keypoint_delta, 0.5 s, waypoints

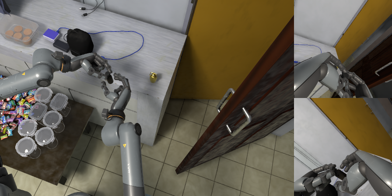R -101 882 492, -57 15 81, 82 2 57, 39, tips 17 19 123, 26 74 124, 6 74 125, -13 41 66. L -117 852 506, 80 34 -49, -45 -19 -87, 2, tips 17 -34 123, 25 -60 124, 6 -45 63, -14 -43 56. Camera 1904, 4 90 43, 100 -4 0

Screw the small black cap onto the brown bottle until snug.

R500500500496500497504500503t500500500i500500500m500500500r500500500 L502503503500494498496495489t504483494i498517493m500500500r500500500
